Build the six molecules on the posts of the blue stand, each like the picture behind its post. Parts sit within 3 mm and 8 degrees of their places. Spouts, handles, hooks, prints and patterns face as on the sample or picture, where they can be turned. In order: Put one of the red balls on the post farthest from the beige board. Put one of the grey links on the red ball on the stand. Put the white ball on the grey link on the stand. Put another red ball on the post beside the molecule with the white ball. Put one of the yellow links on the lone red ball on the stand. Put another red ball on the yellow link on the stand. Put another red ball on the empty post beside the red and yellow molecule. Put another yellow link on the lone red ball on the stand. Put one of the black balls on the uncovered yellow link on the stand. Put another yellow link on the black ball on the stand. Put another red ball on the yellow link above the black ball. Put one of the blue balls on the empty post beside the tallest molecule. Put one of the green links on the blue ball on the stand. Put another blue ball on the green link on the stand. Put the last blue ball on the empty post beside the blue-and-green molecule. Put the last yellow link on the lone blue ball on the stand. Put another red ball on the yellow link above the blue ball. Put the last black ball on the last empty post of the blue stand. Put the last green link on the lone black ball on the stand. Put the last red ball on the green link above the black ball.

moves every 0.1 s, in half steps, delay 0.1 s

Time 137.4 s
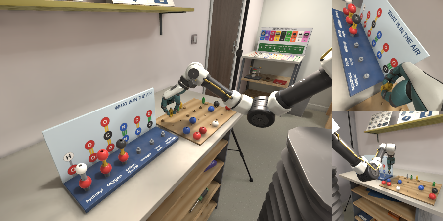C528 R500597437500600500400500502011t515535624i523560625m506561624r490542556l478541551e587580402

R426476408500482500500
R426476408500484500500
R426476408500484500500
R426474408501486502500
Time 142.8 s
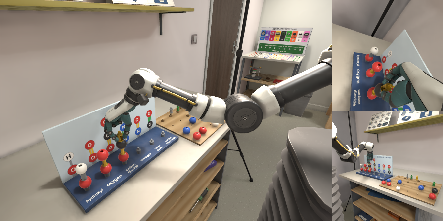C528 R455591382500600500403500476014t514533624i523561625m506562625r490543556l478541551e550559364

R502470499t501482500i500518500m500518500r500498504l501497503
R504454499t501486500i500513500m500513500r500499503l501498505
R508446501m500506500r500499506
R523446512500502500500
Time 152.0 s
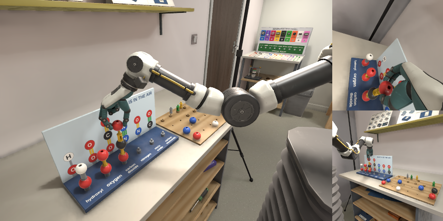C528 R454579382500600500403500476030t515525624i524569625m506570625r490543555l478541551e547555364

R503506497
R503510497
R503510497
R503510497
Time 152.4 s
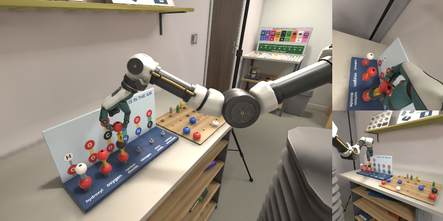C528 R454581382500600500403500476030t515525624i524569625m506570625r490543555l478541551e548555364

R503508497
hold
R500506497499500498500
R500504497
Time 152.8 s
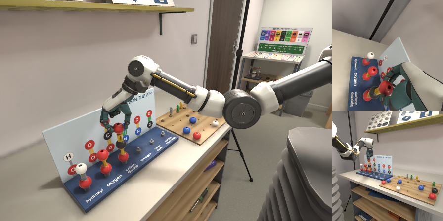C528 R454582382500600500403500476030t515525624i524569625m506570625r490543555l478541551e548556364

hold
hold
R505510496
R505518496t502529490m500485495
R506524498
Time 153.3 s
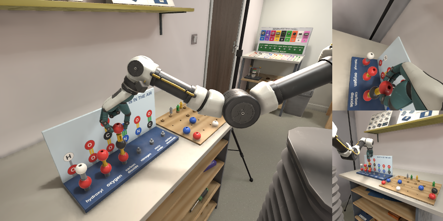C528 R454582382500600500403500476030t515525624i524569625m506570625r490543555l478541551e548556364

R506528498
R506526498
R505518496
R502496496
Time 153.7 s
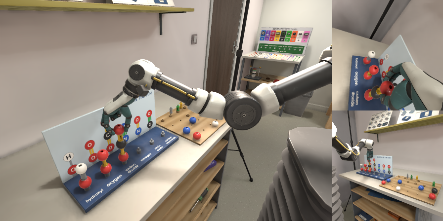C528 R455586382500600500403500476027t515526624i524566624m506570625r490543555l478541551e549558364

R499474496t500516494i499492498m499484494
R501474494t498507498i500496500m500487495l500501500
Rt498503500i500499501m500489497
Rt497498501i500505502m501496499
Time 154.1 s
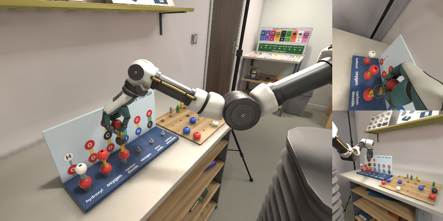C528 R454584382500600500403500476007t516539621i523556622m506565624r490543555l478542551e549557364

Rt497495502i501507502m500498500
Rt497495502i501507502m500499500r500500501l501499501
Rt499495501m499500500r500499502l501499502
R503496497t500499501i500499501m500498500r500498503
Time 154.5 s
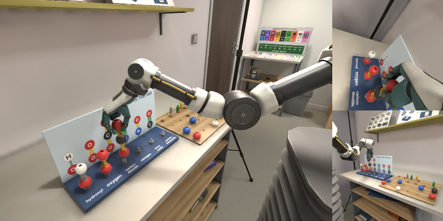C528 R454584382500600500403500476016t514533623i523562624m506564625r490543556l478542551e549557364

R503494497t502498500i500500501m500499500r500498504l501499503
R502494499r500498505l501498504
R502494499r500499505l501498504
Rl500499504
